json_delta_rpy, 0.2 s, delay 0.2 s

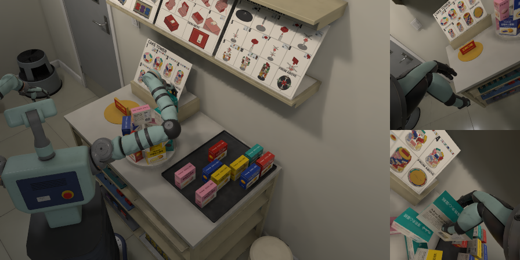R 410 -567 325, 0 -1 -100, 45 -89 1, 41, tips 13 11 105, 18 64 106, 4 64 105. L 613 108 256, -14 -12 -98, -65 76 0, 61, tips 12 -3 104, 18 -76 105, 3 -76 105. Base. Camera -966 -387 1417, 70 -17 -69, -22 -98 1

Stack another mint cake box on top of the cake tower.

{"right": {"position": {"x": 16.0, "y": 25.6, "z": 0.4}, "rotation": {"roll": -0.1, "pitch": -0.1, "yaw": 11.3}, "grip": 0.32}}
